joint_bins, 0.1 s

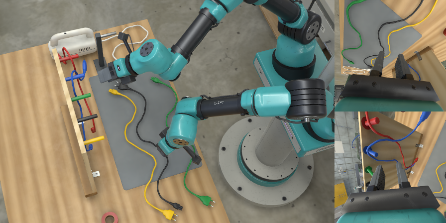R joints -22 42 79 -78 44 -36, 832 -84 389, 76 -23 -61, -65 -32 -69, 30. L joints -15 39 96 -21 39 -37, 687 123 169, 19 -16 -97, 91 41 11, 30. Camera 957 691 1676, -19 -41 -89, -95 31 5

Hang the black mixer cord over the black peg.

133 119 141 138 115 121 82 124 139 120 125 136 152 81
